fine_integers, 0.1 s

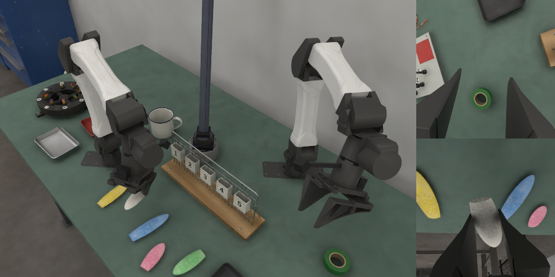R 234 -155 926, 31 -10 -95, 34 94 1, 33. L 357 262 1037, 44 -26 -86, -88 -30 -36, 63. Camera 774 58 1633, -73 -4 -68, -7 100 1
23424,-15518,92575,4837,27750,-597,3347,35719,26189,103742,-23474,18136,-8091,6300

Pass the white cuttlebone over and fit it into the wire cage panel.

23285,-15268,93561,3107,27227,-746,3237,36193,23349,105426,-22215,19861,-8172,6000
